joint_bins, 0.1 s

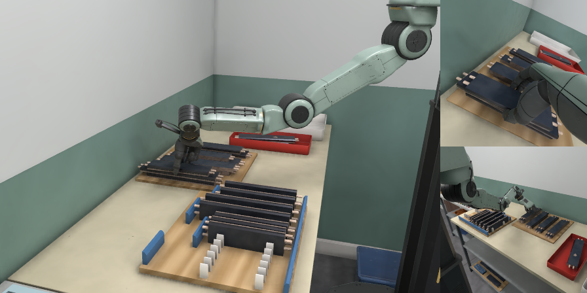R joints -18 51 42 -40 -95 115, 796 78 881, 26 -2 -97, -8 -100 0, 56, tips 20 19 148, 31 94 150, 8 94 149, -13 49 78. Torso joints 631. Base. Camera 416 1432 1443, 16 -93 -33, -98 -18 2

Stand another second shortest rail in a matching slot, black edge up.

128 128 128 128 128 128 89 128 128 128 128 128 128 128 128 128 128 128 127 128 128 128 128
